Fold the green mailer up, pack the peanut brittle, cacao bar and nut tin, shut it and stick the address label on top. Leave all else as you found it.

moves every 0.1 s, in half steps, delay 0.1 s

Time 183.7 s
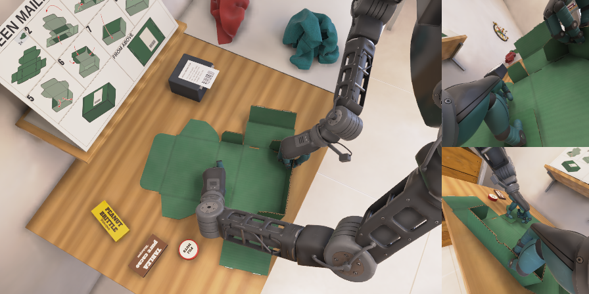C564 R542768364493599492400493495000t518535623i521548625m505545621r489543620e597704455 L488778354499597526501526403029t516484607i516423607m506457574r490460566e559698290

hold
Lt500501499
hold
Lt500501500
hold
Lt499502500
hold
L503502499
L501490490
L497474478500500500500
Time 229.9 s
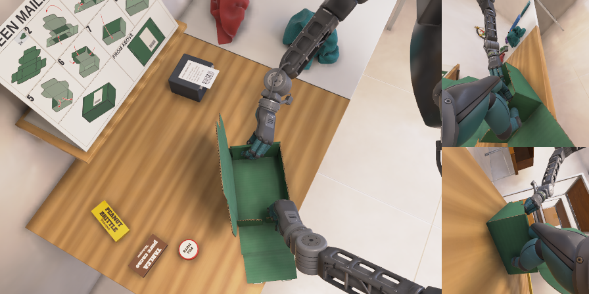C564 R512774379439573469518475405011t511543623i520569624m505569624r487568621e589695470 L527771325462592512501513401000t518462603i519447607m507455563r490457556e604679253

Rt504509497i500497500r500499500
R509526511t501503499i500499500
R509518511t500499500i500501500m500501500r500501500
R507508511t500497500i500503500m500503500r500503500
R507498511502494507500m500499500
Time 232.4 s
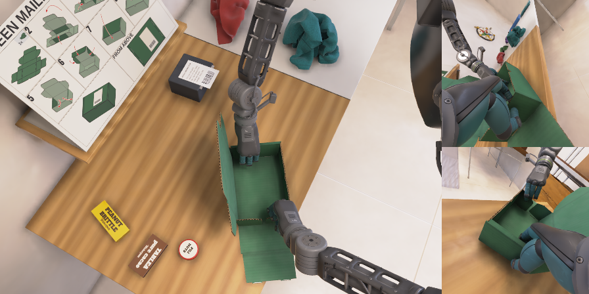C564 R514776377499599510507510401010t511539623i521564624m505565624r487567622e540660450 L527771325462592512501513401000t517462603i519447607m507455563r490457556e604679253

hold
Rt505506498i500498500m500499500r500495500 Lt502486493
Rt505517493i500492498m500496499
Rt506527487i499486496m500493498
Rt505528486i499484495m500492498r501495498
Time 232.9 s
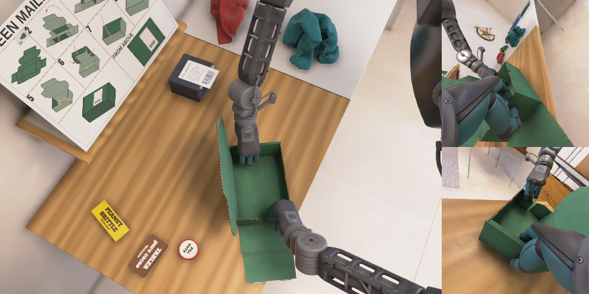C564 R514776378499599511507511401010t512540623i521565624m505565624r487565622e540660450 L527771325462592512501513401000t517462603i519447607m507455563r490457556e604679253

Rm500493498r501495498
hold
Ri500486495m500493497r500496499
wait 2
R504504499494498513500e505502516
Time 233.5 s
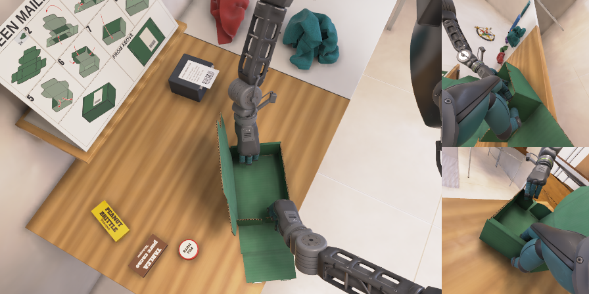C564 R514777378499599511508511401004t513543622i521562624m504562624r487562621e540661450 L527771325462592512501513401000t517462603i519447607m507455563r490457556e604679253

R506502502487496525500
R506502502483496530500
R504502501483496532500
R501500503483496532500
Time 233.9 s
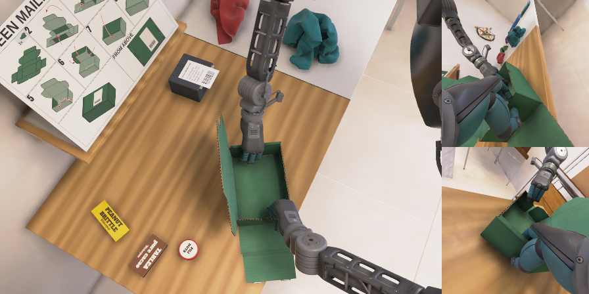C564 R514777378482598502508503400004t513543622i521562624m504562624r487562621e541660454 L527771325462592512501513401000t517462603i519447607m507455563r490457556e604679253

R500500500481494530500t504525487e511508523
R500498500481494530500e531534544
R501500503481494530500
R499500502481492530500
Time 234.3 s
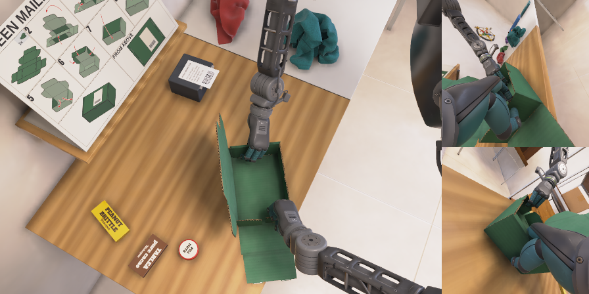C564 R514776378461591489512493401004t513543622i521562624m504562624r487562622e544662460 L527771325462592512501513401000t517462603i519447607m507455563r490457556e604679253

R497500503481492530500t503525487r501495498
R495498502481490531500
R497498503481490530500t500525487e513516505
R501500504487492521500t497527486i499488496m500495498r500497499
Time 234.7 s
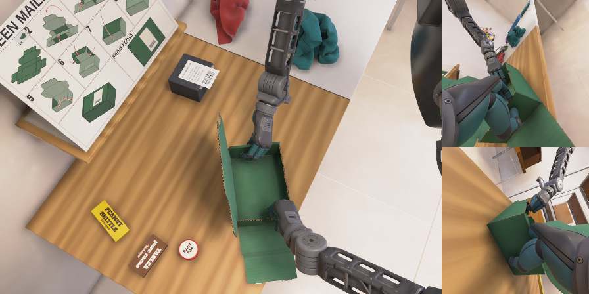C564 R512775378445580476519484403004t518541623i521560624m504561623r488561621e551669466 L527771325462592512501513401000t517462603i519447607m507455563r490457556e604679253

R501504504
Rt494528485i499489496 L499512497
hold
R501506504496496511500
R498510506490492518500t493528485e508516494
